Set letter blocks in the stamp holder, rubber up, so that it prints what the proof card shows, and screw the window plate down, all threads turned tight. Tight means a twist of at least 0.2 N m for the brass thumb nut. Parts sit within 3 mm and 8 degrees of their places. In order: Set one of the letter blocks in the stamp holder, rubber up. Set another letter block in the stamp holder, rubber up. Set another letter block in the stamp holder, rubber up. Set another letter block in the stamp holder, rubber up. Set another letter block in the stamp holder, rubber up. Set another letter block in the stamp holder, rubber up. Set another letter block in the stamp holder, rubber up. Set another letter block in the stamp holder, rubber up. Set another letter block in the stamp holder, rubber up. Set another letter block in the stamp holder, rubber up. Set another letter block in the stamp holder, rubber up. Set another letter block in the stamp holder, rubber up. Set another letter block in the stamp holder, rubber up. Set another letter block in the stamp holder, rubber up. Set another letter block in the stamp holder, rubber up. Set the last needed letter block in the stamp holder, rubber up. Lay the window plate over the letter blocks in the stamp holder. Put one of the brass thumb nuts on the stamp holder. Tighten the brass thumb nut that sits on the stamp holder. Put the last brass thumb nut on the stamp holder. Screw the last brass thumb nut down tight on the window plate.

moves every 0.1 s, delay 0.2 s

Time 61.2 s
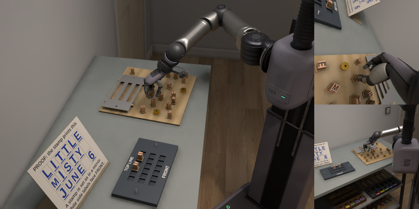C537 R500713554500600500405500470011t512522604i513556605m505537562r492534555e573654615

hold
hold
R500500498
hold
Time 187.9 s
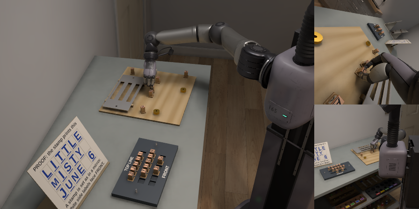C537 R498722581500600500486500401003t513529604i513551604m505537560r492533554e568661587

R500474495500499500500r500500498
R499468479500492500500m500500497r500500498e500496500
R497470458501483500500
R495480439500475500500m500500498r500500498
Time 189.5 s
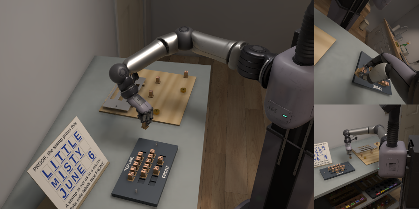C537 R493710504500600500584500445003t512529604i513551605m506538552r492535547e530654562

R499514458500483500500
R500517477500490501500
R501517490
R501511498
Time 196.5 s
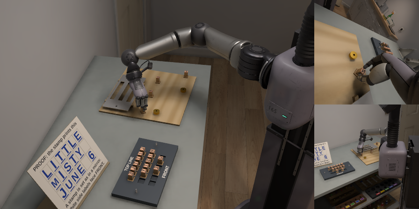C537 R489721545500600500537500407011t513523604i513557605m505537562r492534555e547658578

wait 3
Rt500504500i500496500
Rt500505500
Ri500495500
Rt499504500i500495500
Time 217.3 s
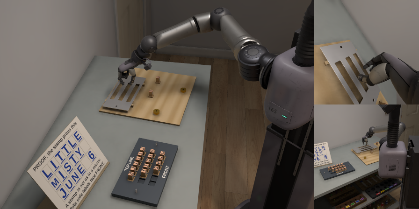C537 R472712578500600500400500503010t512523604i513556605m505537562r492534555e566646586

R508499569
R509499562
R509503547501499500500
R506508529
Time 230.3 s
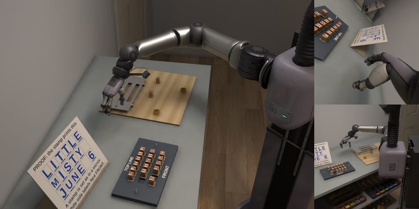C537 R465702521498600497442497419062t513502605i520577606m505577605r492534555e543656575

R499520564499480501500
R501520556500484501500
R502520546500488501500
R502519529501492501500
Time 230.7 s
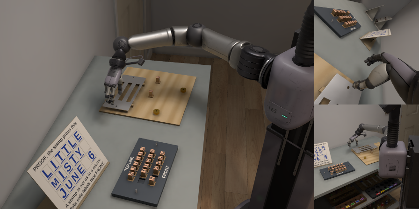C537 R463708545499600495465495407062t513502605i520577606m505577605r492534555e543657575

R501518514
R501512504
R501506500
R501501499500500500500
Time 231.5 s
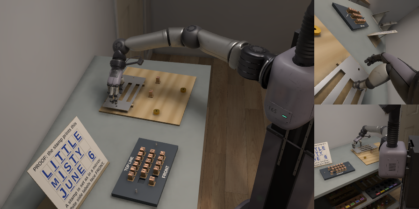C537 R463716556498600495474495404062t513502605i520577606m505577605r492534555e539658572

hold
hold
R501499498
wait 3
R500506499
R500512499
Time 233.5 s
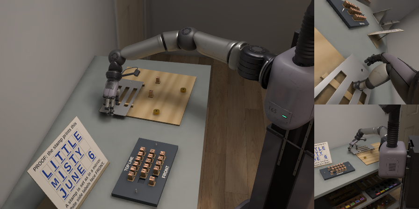C537 R460722544499600495474495404063t513501604i520577606m505577605r492534555e534658567

R502500502502500499500t500501500
R503501504503500499500
R502504504503500499500
R502506502
R501507500
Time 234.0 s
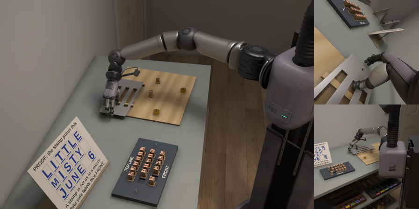C537 R460723545499600497474497404062t513502604i520577606m505577605r492534555e534658567

R501505499
hold
R501500499
hold
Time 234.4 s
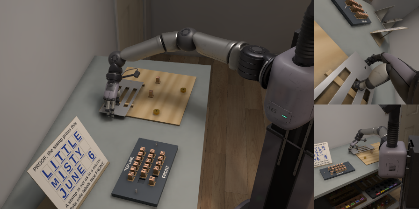C537 R460725545500600498474498404062t513502604i520577606m505577605r492534555e534658567

hold
Rt500505500i500497500m500495500
hold
Rt500505500m500495500
Rt500505500i500497500m500495500
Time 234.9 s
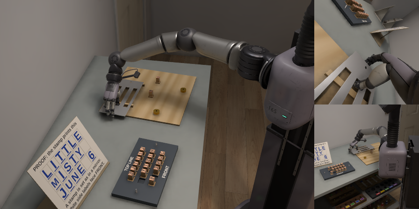C537 R460725545500600498474498404056t513506604i519575606m505573605r492534555e534658567

Rt499500500m500495500
Rt500499500i500497500m500500499
Ri500497500m500501500
Ri500497500
Rt500501500i500501500
Rt501516499i500495500m500492499r500500499
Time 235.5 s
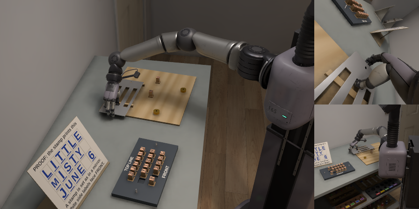C537 R460725545500600498473498404053t513506604i519571606m505571605r492534555e534658567

Rt502530495i499487499m500485497r500500497
Rt503538490i499481497m499481495
Rt502531491i499480496m499487496r500500498
R501497499t502533488i498474494m500485496r500500498
R501494500m500488497r500500498
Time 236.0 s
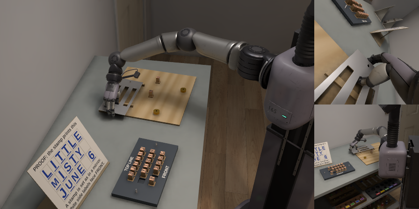C537 R460726545500600498473498404031t514520603i520568605m505559603r492534553e534658567

R501492500r500500498
R501489499t503530489r500500498
R501487499m500492498r500500498
R501483499
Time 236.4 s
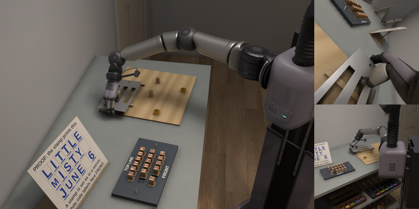C537 R460723545500600498473498404026t512520603i519564604m505555602r492534550e534658567

R501479499i499480496m500496499r500501498
R501476499
R502474499
R501474500
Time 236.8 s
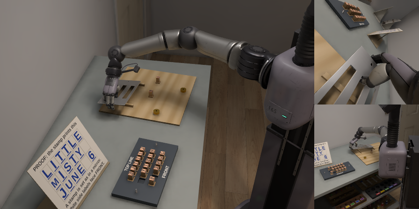C537 R460718545500600498473498404022t512522602i520561603m505552602r492535548e536657569

R501473500t505529489i498486497m500498500r500501499
R501474499
R501476498501500500500
R501481499
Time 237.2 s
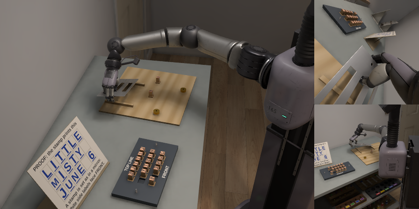C537 R460709546500600498473498404022t511521603i519558603m505552602r492536547e537657570

R501485499
R501491499t506530488i499487498
R501495499
hold
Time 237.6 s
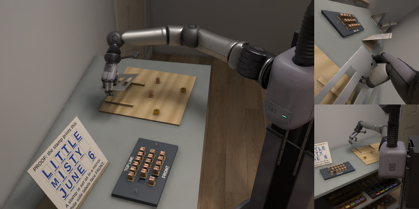C537 R460702545500600498473498404022t511521603i519558603m505552602r492536547e538656571

hold
R508498488501501500500
R516498476501502501500
R524498463501503501500e518503516
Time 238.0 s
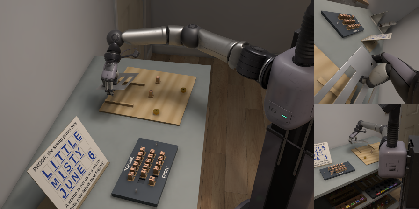C537 R461702545500600498473498404022t512521603i520559603m505552602r492536547e538656571

R528499456501503501500e518501515
R528499452502503501500
R527499450502503501500
R526498449501503501500t506531487m499498500
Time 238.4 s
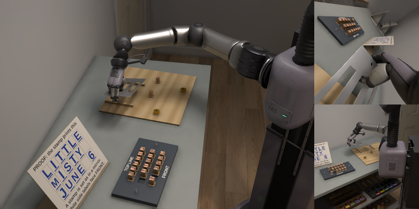C537 R468702532499600499470499405022t512521603i520559603m505552602r492536547e544657576

R525499449501503501500
R523499448501503501500
R521499447501502501500
R519499446501502501500
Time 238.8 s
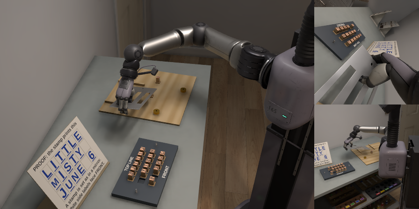C537 R477702514497600501466500406022t513521603i520559603m505552602r492536547e546657577

R518499446501502501500
R517499446501502501500
R515499445501502501500
R513499445501502501500
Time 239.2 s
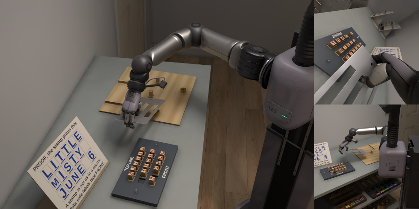C537 R485702493495600503464501407022t513521603i520559603m505552602r492536547e539656572

R511499444
R509498444501501501500
R507498444501501501500
R505498444501501501500e473496455
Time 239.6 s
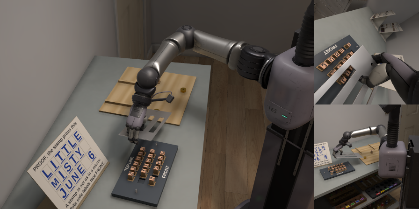C537 R488702473494600504462501408022t513521603i520559603m505552602r492536547e529654561

R504499445501501501500
R503504450501500501500
R502508458501500501500
R501513473
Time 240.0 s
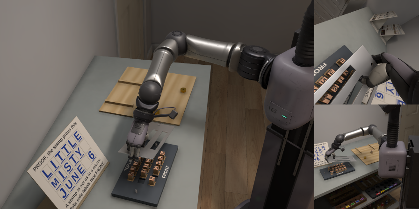C537 R489702456494600505461502408022t513521603i520559603m505552602r492536547e522652549

R501514487
R501511497t504531487i498487498m500499500
hold
hold
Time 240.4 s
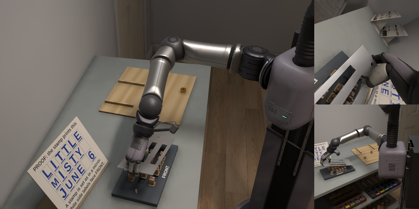C537 R489707447493600505461502408022t513521603i520559603m505552602r492536547e518652538

hold
hold
hold
R501499501
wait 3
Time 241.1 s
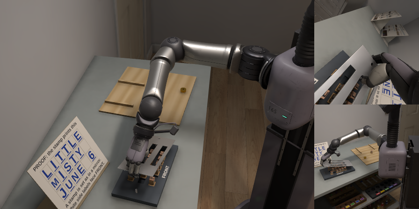C537 R489708447493600505461502408023t513521603i519560603m505553603r492536547e518653538

R502500500501499501500
R501502500501498501500
R501505500501497501500
R500506499t503531487
R501506499501498500500
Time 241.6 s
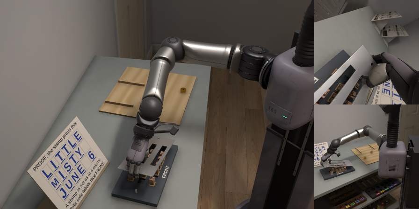C537 R489709447492600505462502407023t513521603i519560603m505553603r492536547e518653538

R501505499
hold
hold
hold
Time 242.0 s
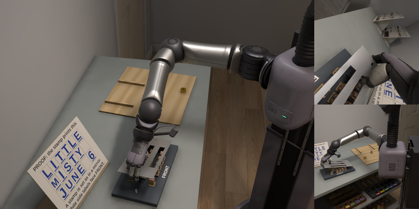C537 R489711447492600506464502407023t512521603i519560603m505553603r492536547e518654538

R501499500500501500500
hold
R501499500500502500500
hold
hold
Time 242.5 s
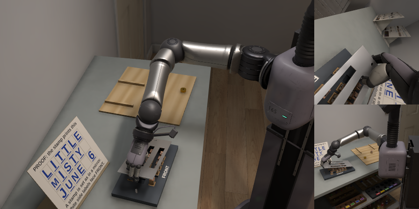C537 R489712447492600505464502407023t512521603i519560603m505553603r492536547e518654538

hold
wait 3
R502499500500500499500
R502500500
R502502500
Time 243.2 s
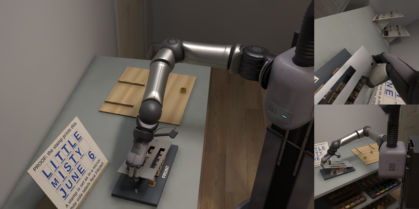C537 R489712447492600505463502407023t512521603i519560603m505553603r492536547e518654538

R501503500
R501505499
R501506499
R502507499
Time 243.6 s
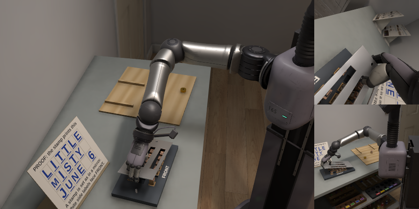C537 R489713447493600505462502407023t512521603i519560603m505553603r492536547e518654538

R502507500
R501505500
R501503500
hold
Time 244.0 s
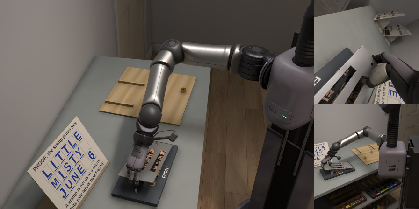C537 R489716447493600505463502407023t512521603i519560603m505553603r492536547e518655537

hold
hold
Rt503514496i498496502m500506500
Rt505481502i497493501m501507498
Rt509474501i496493501m501507498
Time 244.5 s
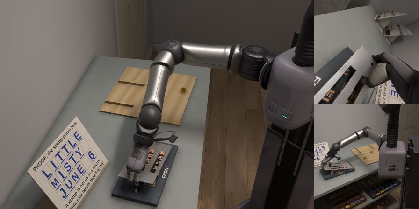C537 R489717447493600505463502407025t512521603i519562604m505555603r492536547e518655537

Rt512474500i497493501m501507499
Rt510477497i499492501m500503501
Rt505479494i501492499
Rt500486495i503490498m500499501
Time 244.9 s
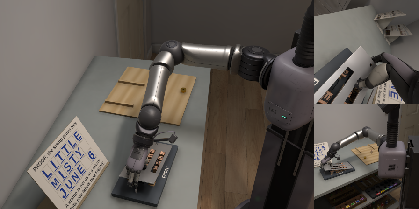C537 R489716446493600505463502407056t518494604i515562607m505563601r492536547e517655537

Rt500496498i503493498
hold
Rt500512503
Rt502510503
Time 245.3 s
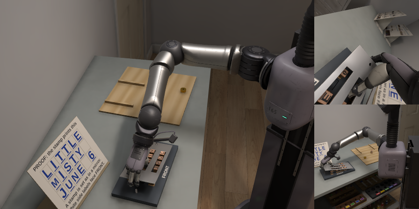C537 R489716446493600505463502407063t516485601i519559605m505562602r492536547e517655537

R501501503500501500500t503508503i500494499
Rt504503501i501493498
Ri501493498
Rt504500500
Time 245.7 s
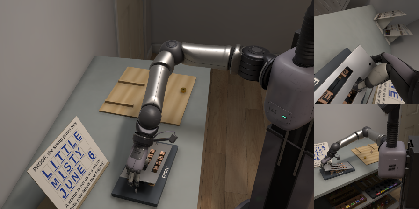C537 R489716446493600505462502407053t518494604i520558605m505562602r492536547e518655537

R502500502502500499500t504499499
R501498501506500498500
R500495499511500497500t504499500i499496500e496498483
R500493497515500496500t504498500
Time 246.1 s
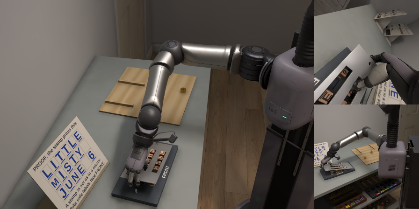C537 R489716446494599508462505408052t520495604i522556604m505562602r492536547e517655535

R500491495518500495500
R500490494519500494500t504499500
R500491493520500494500t503500500
R500491493519500495500t502500500
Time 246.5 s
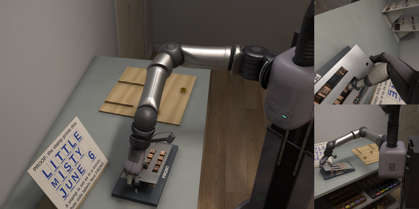C537 R488714446500596528463526411052t523492604i521553604m505562602r492536547e516652525

R500492494516500496500
R501493496513500497500
R501495498508500498500
R501496499504500499500
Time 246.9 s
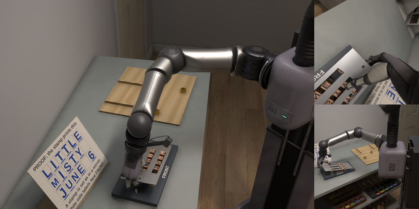C537 R488711444505589546465545418052t525492604i521553604m505562602r492536547e516650515

hold
hold
hold
R500499500
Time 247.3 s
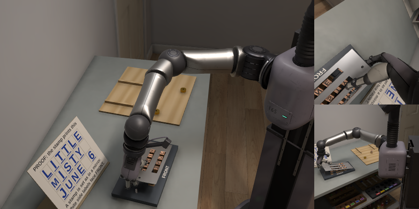C537 R488710444506586551466550420052t525492604i521553604m505562602r492536547e516649510

R498500500
R496500501
R496500501
hold
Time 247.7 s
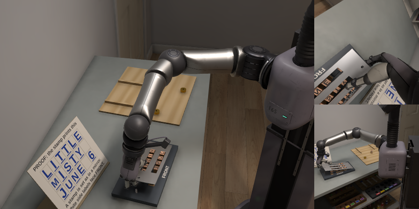C537 R487710444506586551466550420052t525493604i521553604m505562602r492536547e516650510

R499499501
hold
R501498500
hold
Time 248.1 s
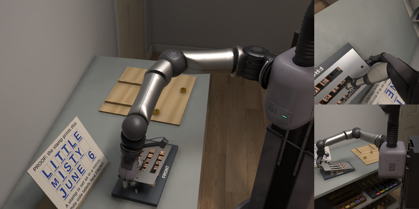C537 R486711445506586551466550420052t525493604i521553604m505562602r492536547e516650510

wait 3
R501500500
R501501499
R501503499
R501506498
